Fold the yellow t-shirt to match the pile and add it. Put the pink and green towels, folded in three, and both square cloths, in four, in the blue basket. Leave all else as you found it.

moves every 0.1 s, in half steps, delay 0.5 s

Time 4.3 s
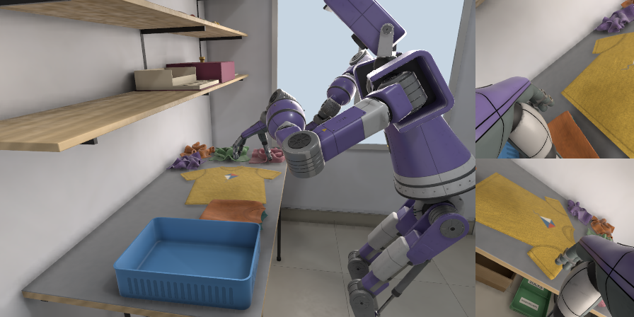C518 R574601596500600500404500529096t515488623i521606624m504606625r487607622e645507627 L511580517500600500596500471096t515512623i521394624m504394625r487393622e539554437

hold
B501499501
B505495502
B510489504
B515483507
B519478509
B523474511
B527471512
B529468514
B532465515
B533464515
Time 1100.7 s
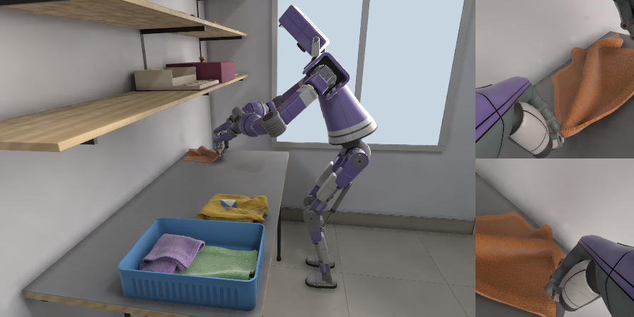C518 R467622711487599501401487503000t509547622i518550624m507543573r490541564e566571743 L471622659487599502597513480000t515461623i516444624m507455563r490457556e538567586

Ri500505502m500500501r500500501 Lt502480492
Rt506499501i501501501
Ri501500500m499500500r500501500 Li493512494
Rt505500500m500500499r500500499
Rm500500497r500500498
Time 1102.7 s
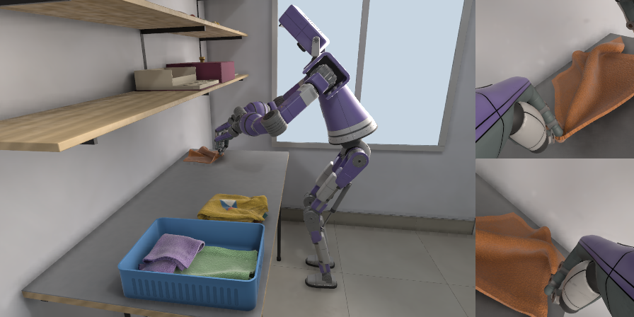C518 R468622711486599501401486503000t510545621i521548625m506544569r490541561e566571743 L472622659486599503597514480000t505452620i518452622m507455563r490457556e537566586

R497508503501496498500t501494501i498507499
R497508503499496497500t501497500i498502499
R497508503499496497500t501493501i498506500
R497508503501494496500t501496500
R497508501501494496500t501494500i499506499
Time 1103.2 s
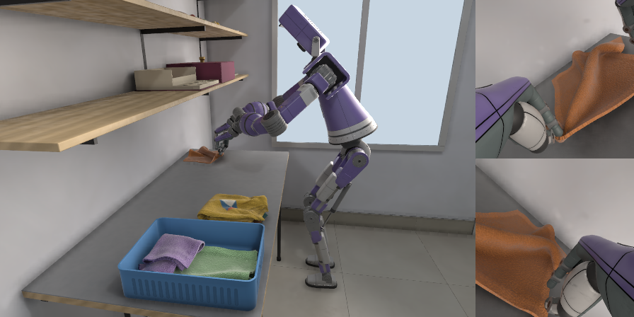C518 R467624711489599500401489498008t513531623i519563627m506544574r490540566e565569742 L472622659486599503597514480000t505452620i518452622m507455563r490457556e537566586

R496508501499496497500t501497500i499503499
R497508503499496497500t501494500i499506499
R497510503i499504500
R499514502500498500500
R500518500
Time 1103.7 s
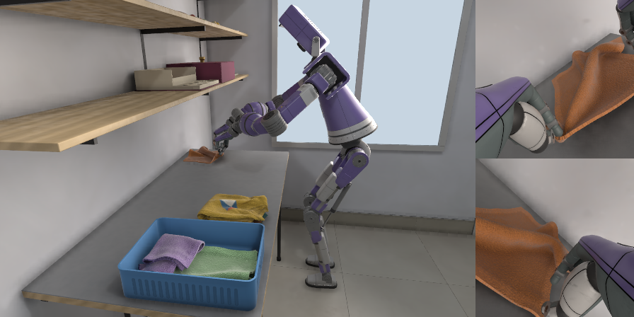C518 R467626712491600500401491494017t514524624i516570626m506544575r490540566e564568742 L472622659486599503597514480000t505452620i518452622m507455563r490457556e537566586

R500518500
R500518500
R500516500
R500514500
Rt500500501
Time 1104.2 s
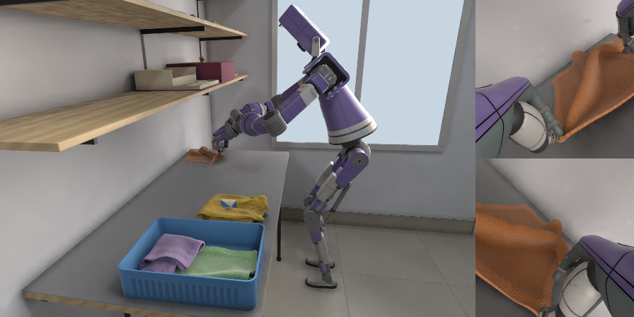C518 R466629713493600499401493491027t515518624i515576625m506544575r490540566e563568740 L472622659486599503597514480000t505452620i518452622m507455563r490457556e537566586

Rt500502501i500498500
Rt501508500i501492499m500500498r500501499
R497506501t501515497i501485497m500500497r500500497
R496508501t502519496i502483496m500500497
R494506500t501517496i501487497m500500497r500500497
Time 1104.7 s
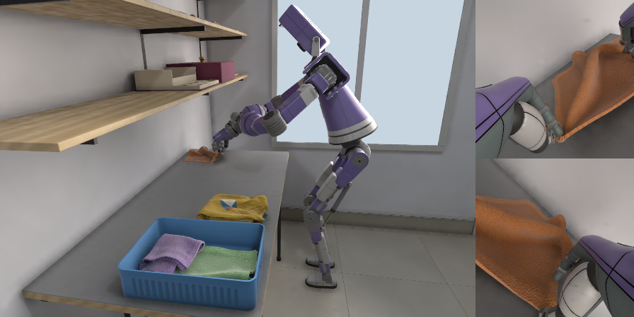C518 R466632713493600499401492491027t515517624i515576625m506544575r490540566e563569739 L472621659486599503597514480000t505452620i518452622m507455563r490457556e537566586

R496502501t501511498i501492498m500500497r500500497
R496500501t500507499i500494499m500500497r500500497
Rt500504500i500497500m500500497r500500497
R496500499t500505499i500495499m500500497r500501497
R496500501t500503500i500497500m500500497r500501497
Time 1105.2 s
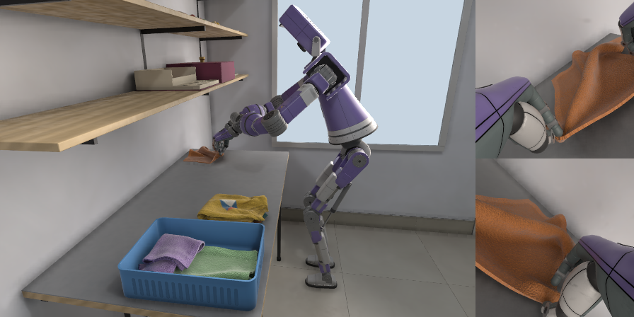C518 R465633713493600499401493491005t516531622i517560622m506544571r490540563e562569738 L472622659486599503597514480000t505452620i518452622m507455563r490457556e537566586

R496502501m500500497
R496502501t500501500i500499500m500500497r500501498
R496502501t501506499i501495499m500501498
R496502501r500501499
R496502501t501510497i502492497r500501499
